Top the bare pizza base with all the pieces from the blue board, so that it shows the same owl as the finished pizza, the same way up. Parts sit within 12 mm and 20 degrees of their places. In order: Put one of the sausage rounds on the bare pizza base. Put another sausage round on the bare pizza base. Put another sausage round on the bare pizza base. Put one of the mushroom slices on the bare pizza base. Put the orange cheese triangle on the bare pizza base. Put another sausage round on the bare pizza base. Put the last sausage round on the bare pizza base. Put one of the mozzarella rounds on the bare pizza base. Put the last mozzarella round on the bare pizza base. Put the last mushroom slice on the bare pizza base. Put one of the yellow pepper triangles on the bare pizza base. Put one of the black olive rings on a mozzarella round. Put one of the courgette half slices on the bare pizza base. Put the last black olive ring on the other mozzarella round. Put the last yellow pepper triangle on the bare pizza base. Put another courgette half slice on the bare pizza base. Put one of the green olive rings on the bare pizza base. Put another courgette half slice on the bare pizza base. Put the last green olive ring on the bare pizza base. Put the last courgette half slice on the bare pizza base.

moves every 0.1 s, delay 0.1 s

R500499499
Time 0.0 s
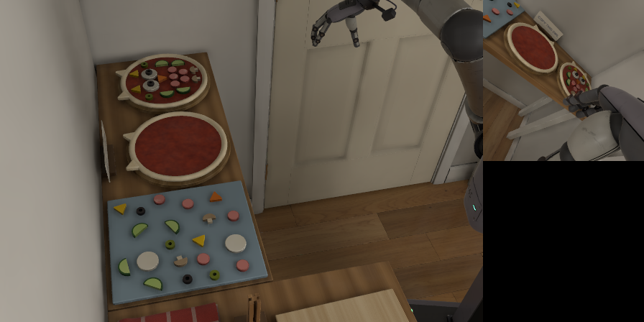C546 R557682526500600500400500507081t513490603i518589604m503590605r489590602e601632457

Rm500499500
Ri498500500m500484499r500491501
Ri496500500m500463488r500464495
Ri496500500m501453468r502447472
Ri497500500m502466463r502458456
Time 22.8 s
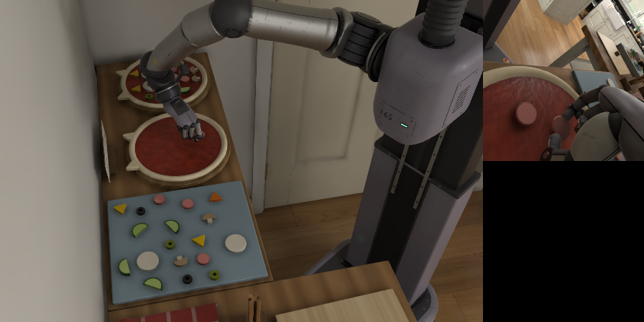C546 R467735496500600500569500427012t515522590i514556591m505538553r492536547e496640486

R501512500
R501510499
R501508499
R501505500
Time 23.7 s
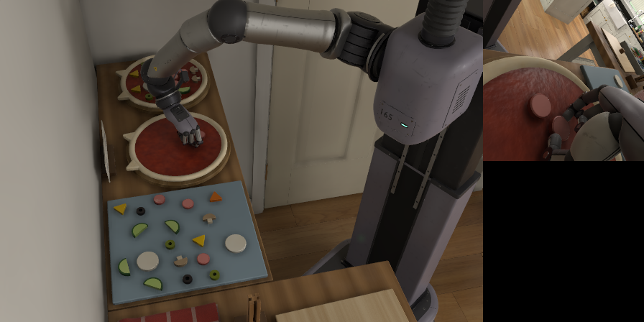C546 R467739496500600500568500427012t515522590i514556592m505538553r492536547e495643486

Rt500499500i500501500
Rt500498500i500502500
Rt500496500i500503499
Rt500496500i500503499
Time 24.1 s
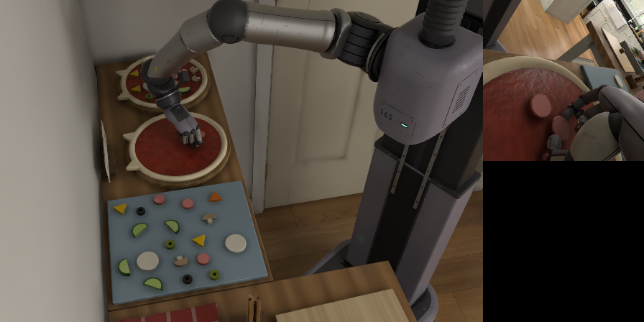C546 R467739496500600500568500427016t515520591i514558592m505538553r492536547e495643486

Ri499503500
Rt499499500m500499504r500499504
Rm500498506r500498505
R501497499m500499506r500498505
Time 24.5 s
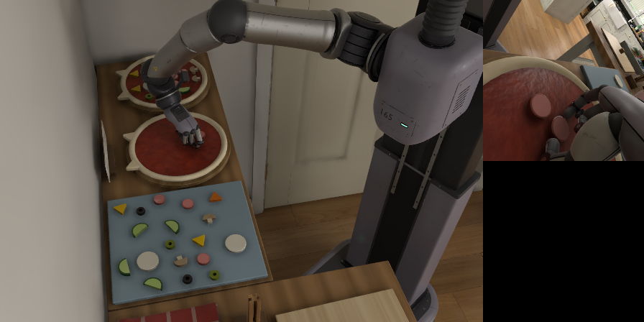C546 R467739496500600500568500427019t514517591i514561592m505537557r492534550e495643486

R501494499m500500505r500499504
R501489500r500500503
R501486498500501500500m500500502
R502482489500506500500
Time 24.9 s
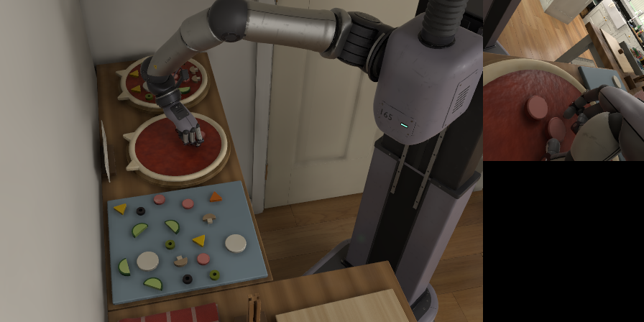C546 R467735496500600500568500427019t514517591i514561592m505536562r492534555e495641486

R504481476500512500500m500500501r500500501
R507484457500522500500
R510488440500531500500e516470479
R512493427500538500500
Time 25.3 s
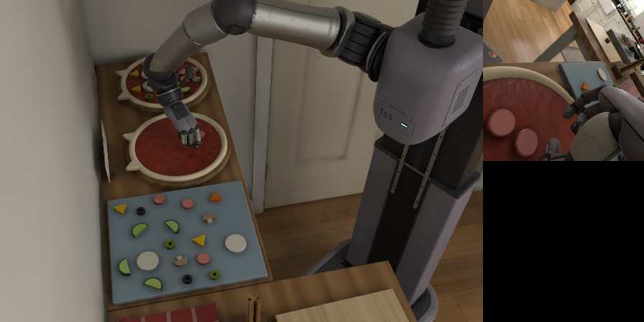C546 R469731481500600500546500411019t514517591i514561592m505536562r492534556e499633480

R512496421500541500500
R512498419499542500500
R512499419499542501500
R513499419499542501500
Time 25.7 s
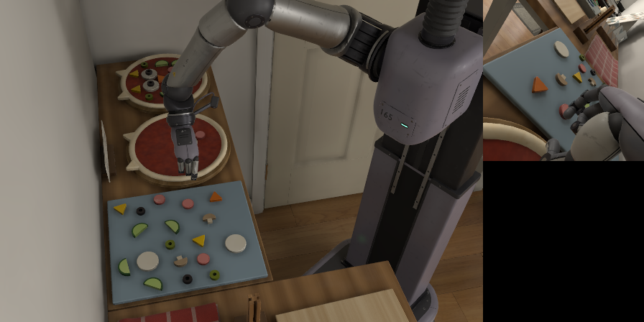C546 R472730457500600500505500400019t514517591i514561592m505536562r492534556e507624471

R513499419500542500500
R513499419500542500500
R513499420500542500500
R512500426500538500500
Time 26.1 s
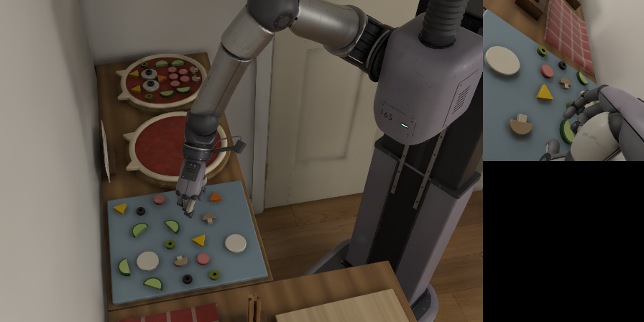C546 R476730430500600501457500410019t514517591i514561592m505536562r492534556e517620458

R511502435499534500500
R509507450499526501500
R507511465499518501500
R505509480
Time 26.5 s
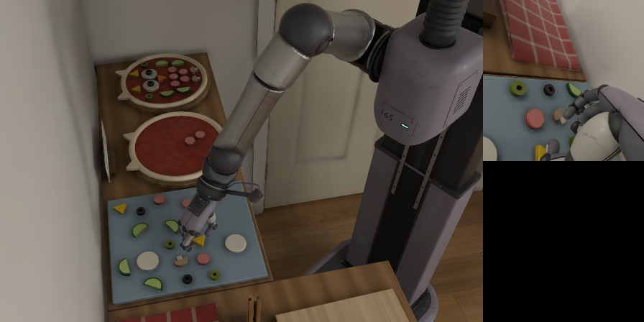C546 R480732412500600500429500429019t514517591i514561592m505536562r492534556e530625443

R502505491500504500500
hold
hold
hold
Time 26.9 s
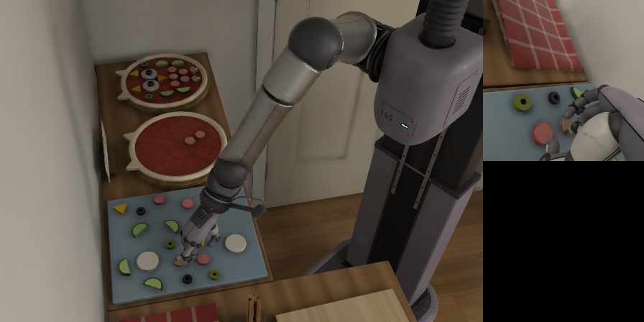C546 R480734409500600500427501432019t514517591i514561592m505536562r492534556e531627441

hold
R501506500e496504500
R501512500e493509499
R501517500e491513498
R501517500e493513497
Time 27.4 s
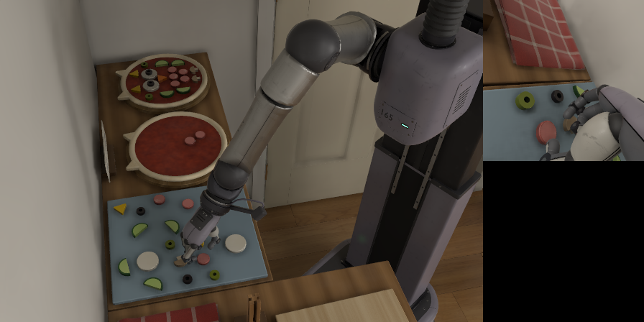C546 R480738409500600500427501432019t514517591i514561592m505536562r492534556e529629441

R501514501e494511498
R501509500e495508499
R501504500e497504500
Re498502500
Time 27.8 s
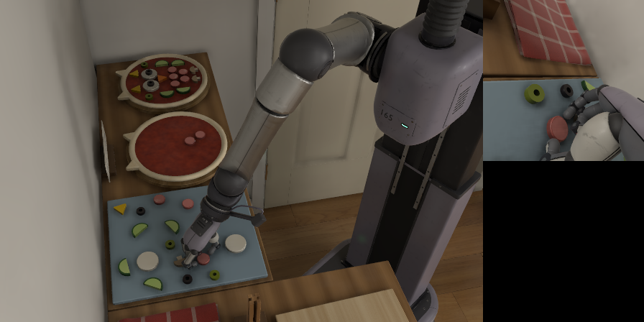C546 R480741409500600500427500432019t514517591i514561592m505536562r492534556e527632440

hold
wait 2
Rt501505500i501495500
hold
R501498500i500495500
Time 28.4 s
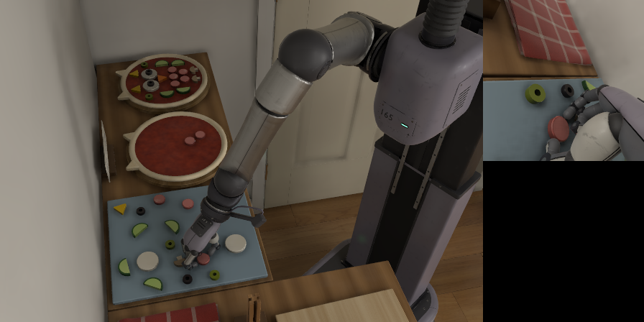C546 R480741409500600500427500432015t514519591i514559592m505536562r492534556e527632440

R501495500t499499500i500499500
R501491500t499501499i500497498m500500499r500500499
R501487502t500504498i501495497m500500497r500500497
R500483510
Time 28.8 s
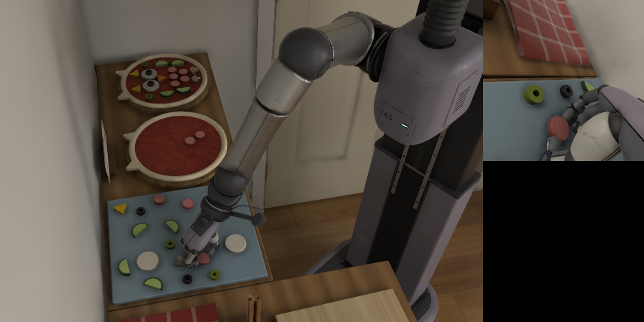C546 R480739409500600500427500432013t514521590i514556591m505536561r492534554e528630441

R500481523t501506499i501494499m500500497r500500497
R498479542t501505499m500500497r500500498
R498479559r500500498
R497484571t501506498i501494498m500500497r500500498
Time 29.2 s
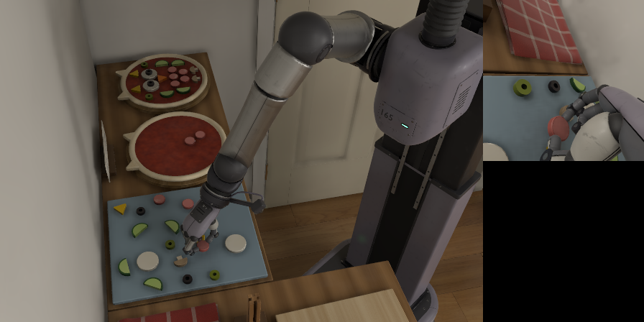C546 R479733418500600500427500432012t514521591i515555591m505537558r492534551e525622448

R497491577t500506498r500500498
R497496579500500500500
R497499579m500500498r500501498e475493540
R498500579e475496542
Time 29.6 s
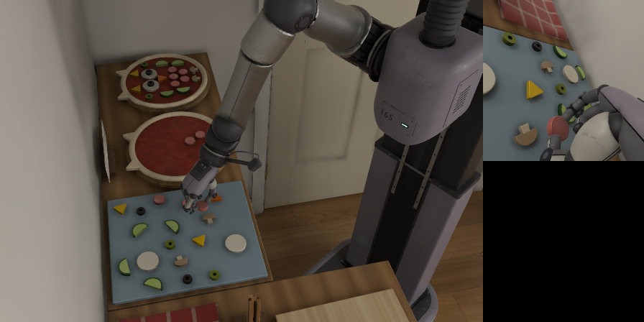C546 R477730447500600500427500432011t514522591i515555592m505537555r492534549e517617461

R498500579e476499545
R498499579m500501499r500501499e477500548
R497500578e480502548
R498500572e483505544
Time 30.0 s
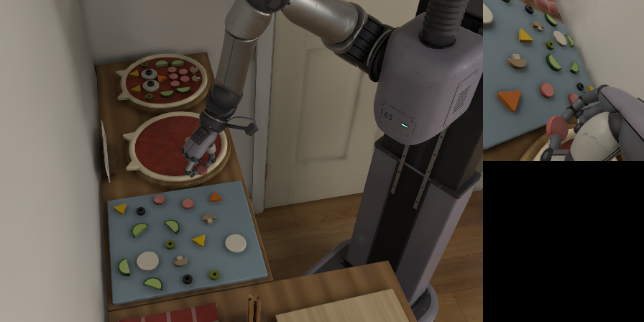C546 R476730474500600500427500432012t514522591i515555592m505537553r492535547e509617477

R498502563e486508537
R499506548
R499511533
R500514518
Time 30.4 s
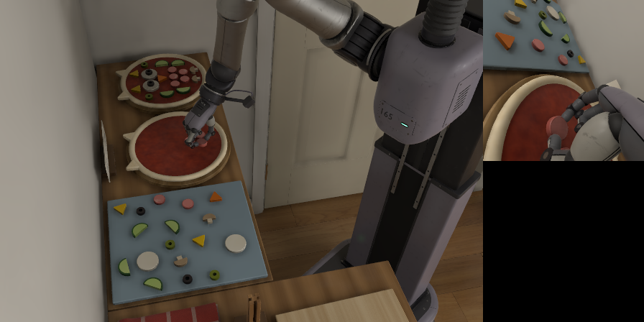C546 R475732491500600500427500432012t514522591i515555592m505538553r492535547e505620488

R500514508
R501513501
R501511499
R501509499
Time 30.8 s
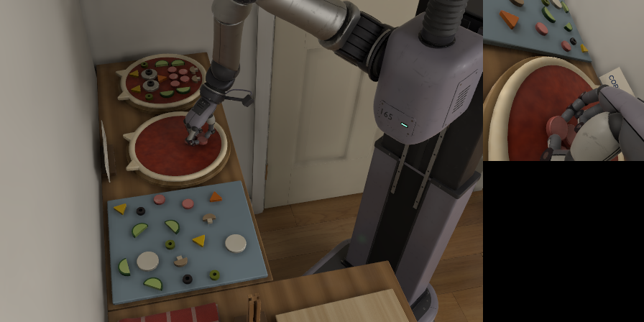C546 R475737494500600500427500432012t514522591i515555592m505538553r492535547e502624490

R500506500
R500503499
hold
hold
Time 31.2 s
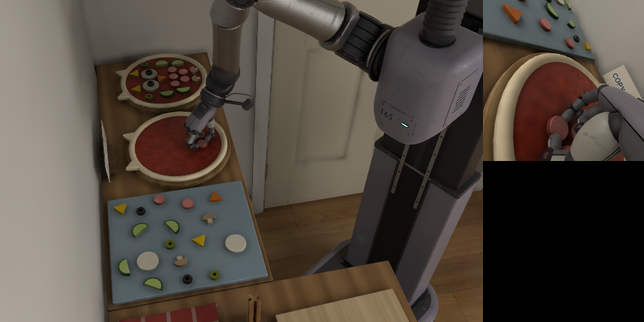C546 R475738494500600500427500432012t514522590i515555592m505538553r492535547e501625490

R501501500
hold
hold
R500499499
hold
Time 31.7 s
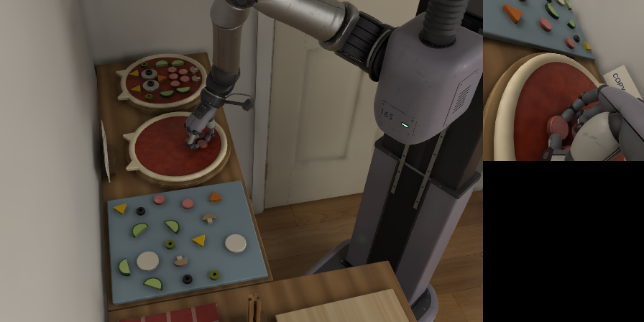C546 R475738494500600500427500432012t514522590i515555592m505538553r492535547e501625490

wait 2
Ri501494498r500501499
R501500500t500502499i500497499r500501500
R501501500t500499500i500501500r500499500
Rt500498500i500502500r500499501
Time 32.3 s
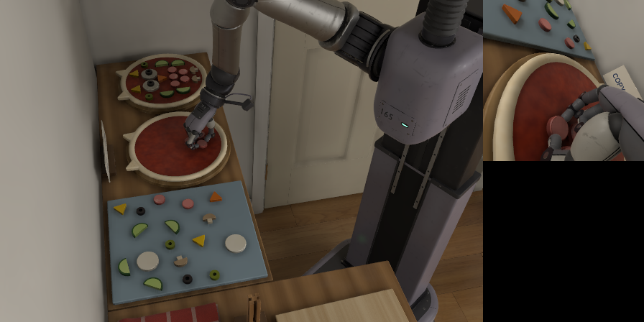C546 R475738494500600500427500432012t514522590i514556592m505538553r492536547e501625490

Rt500496501i500503500
Rt500496500i500503499
Ri500503500
Rm500499503r500499503
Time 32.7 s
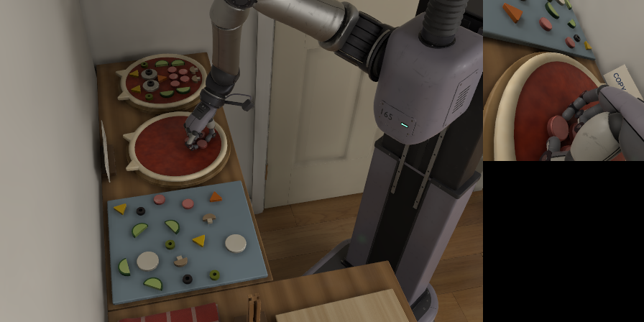C546 R475739494500600500427500432018t514518590i514560592m505538553r492535548e501626490

Rm500500505r500499505
R501498499i499500500m500500505
R501496500m500500505r500500504
R501491500m500499504r500500503
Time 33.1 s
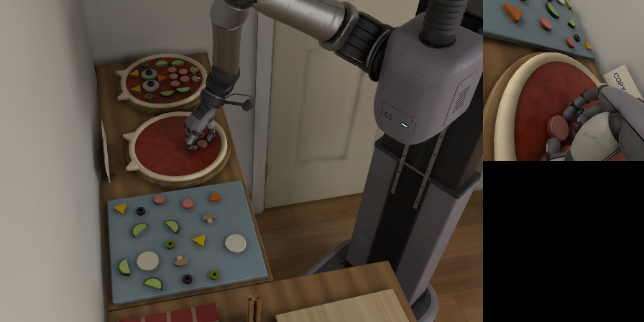C546 R475738494500600500427500432019t514518590i514561592m505537559r492534553e501625490

R501487499m500500503
R502483492m500500502
R503481481r500500501
R506483464
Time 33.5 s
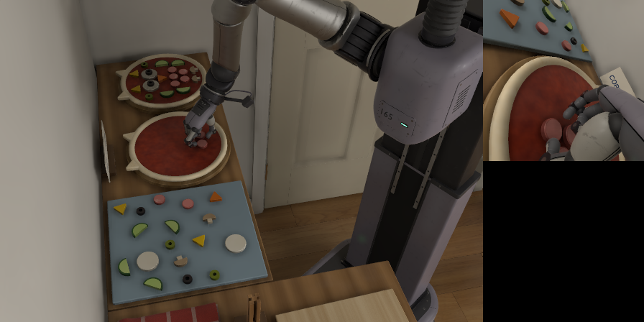C546 R475735493500600500427500432018t514518590i514561592m505537562r492534555e504621488

R508487446
R510492432500499500500
R511496424
R511498421
